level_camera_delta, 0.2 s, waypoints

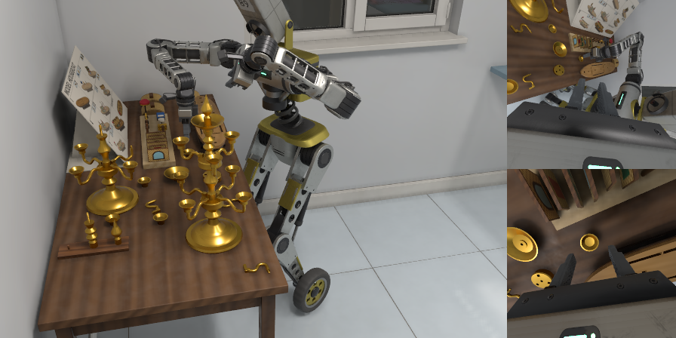R -259 865 1793, -2 100 0, -6 0 100, 61. L -70 531 1463, -45 61 66, 21 -64 74, 24. Base. Camera 1743, 0 50 87, 100 1 0

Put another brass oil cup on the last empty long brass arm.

R508522496500500498500 L500500500500500500500 B500500500
